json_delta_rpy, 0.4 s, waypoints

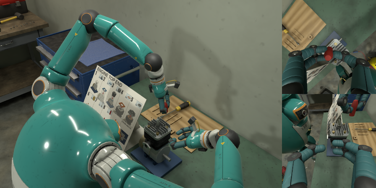R 320 -217 288, -7 83 -56, 100 7 -1, 16, tips 0 -17 129, 12 16 130, -12 16 131. L 402 -80 298, 18 -19 -97, -74 -67 -1, 9, tips 0 15 129, 12 -12 131, -12 -11 131. Base. Camera -235 -659 1017, 52 61 -60, 76 -65 0

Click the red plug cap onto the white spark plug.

{"right": {"position": {"x": -0.2, "y": -0.6, "z": -0.5}, "thumb": {"thumb_x": 0.0, "thumb_y": -0.8, "thumb_z": 0.1}, "index": {"index_x": 0.0, "index_y": 0.3, "index_z": -0.1}, "middle": {"middle_x": 0.0, "middle_y": 0.1, "middle_z": -0.1}}, "left": {"position": {"x": -39.6, "y": -2.3, "z": 9.2}, "rotation": {"roll": 0.2, "pitch": 0.5, "yaw": -2.8}, "grip": 0.00, "thumb": {"thumb_x": 0.0, "thumb_y": -6.5, "thumb_z": -3.4}, "index": {"index_x": 0.0, "index_y": 6.4, "index_z": -3.1}, "middle": {"middle_x": 0.0, "middle_y": 6.4, "middle_z": -3.5}}, "base": {"forward": 0.6, "left": 0.0, "turn_left": 0.0}}
